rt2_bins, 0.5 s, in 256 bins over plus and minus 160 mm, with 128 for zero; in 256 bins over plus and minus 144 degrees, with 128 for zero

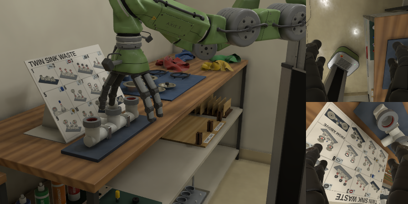R 585 -249 216, 32 1 -95, -2 100 0, 126, tips 19 -72 147, 18 72 146, -18 72 146, -18 -72 147. L 679 270 212, 0 0 -100, 62 -78 0, 126, tips 18 74 147, 18 -74 147, -18 -74 147, -18 74 147. Base. Camera 874 1070 492, -29 -91 -31, -95 30 0

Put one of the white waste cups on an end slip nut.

0 95 40 136 128 133 117 0 128 128 128 128 128 128 128 128 128 128 128 128 128 128 128 128 128 128 0 128 128 128 128 128 128 128 128 128 128 128 128 128 128 128
